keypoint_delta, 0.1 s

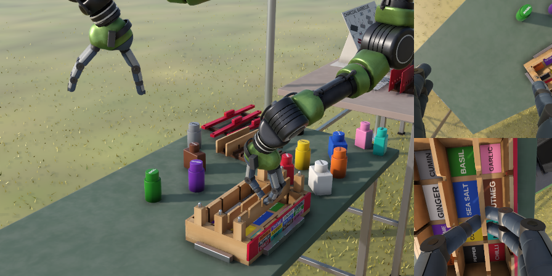R 137 659 1205, 11 99 10, 80 -3 -59, 0, tips 0 -8 145, 12 9 146, -12 9 146. L -221 365 1169, -16 99 5, 97 15 19, 126, tips 0 75 145, 12 -74 147, -12 -74 147. Base. Camera 1529, 0 39 92, 100 1 0

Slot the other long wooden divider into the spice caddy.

R500518500501501501501501501t500518491i500483492m500483492 L500500500500500500500500500 B500500500
